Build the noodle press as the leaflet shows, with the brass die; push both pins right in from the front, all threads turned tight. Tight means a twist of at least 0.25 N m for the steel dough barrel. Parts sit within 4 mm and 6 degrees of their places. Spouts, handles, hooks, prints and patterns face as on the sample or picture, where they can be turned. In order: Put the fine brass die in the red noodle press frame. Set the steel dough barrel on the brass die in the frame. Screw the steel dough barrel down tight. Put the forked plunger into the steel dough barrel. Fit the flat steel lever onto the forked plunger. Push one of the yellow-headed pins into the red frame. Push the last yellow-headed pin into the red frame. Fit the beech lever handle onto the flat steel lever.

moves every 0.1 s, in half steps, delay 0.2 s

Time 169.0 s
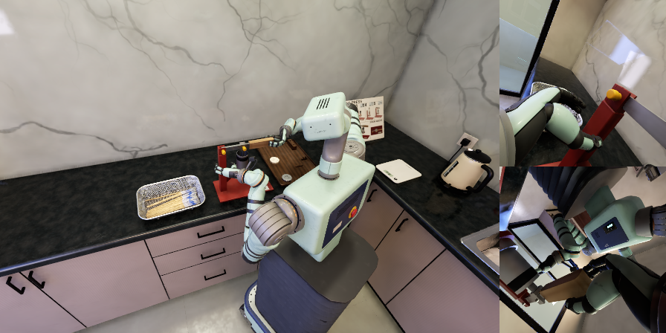C540 R536658492406491467534500406040t513512604i518565605m503566605e631624508 L482674459467526591594500534054t512494604i518427606m504427606e516714372

R548490515 L514488461e512504479
R536492511 L509490471e508502487
R524494506 L505492479e504502494
Le501500497
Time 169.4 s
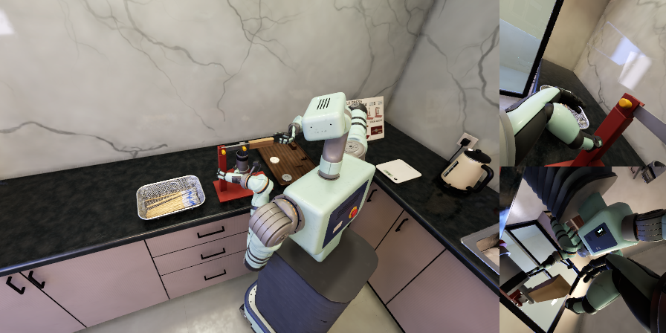C540 R547656496406491466534500406040t513512604i518565605m503566605e638623505 L486672450467526591594500534054t512494604i518427606m504427606e518715367

R501496497
hold
hold
hold
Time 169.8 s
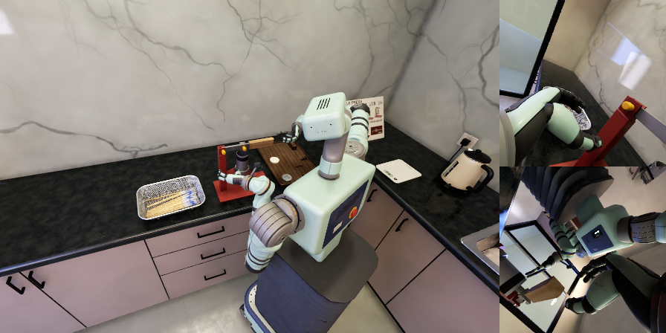C540 R549656497407491466534500406040t513512604i518565605m503566605e639623505 L486672448467526591594500534054t512494604i518427606m504427606e519715366

hold
hold
R497498497
hold
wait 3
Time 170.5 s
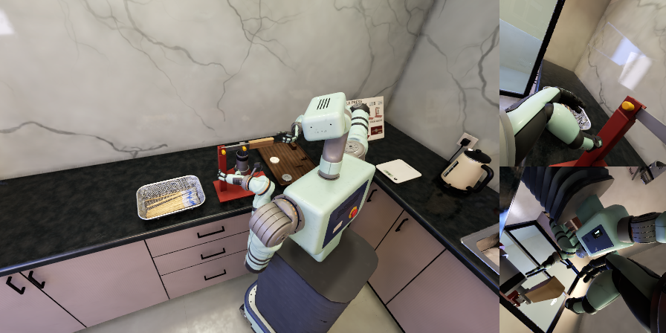C540 R549656497407491466534500406040t513512604i518565605m503566605e638623505 L486672448467526591594500534054t512494604i518427606m504427606e519715366

hold
hold
hold
hold
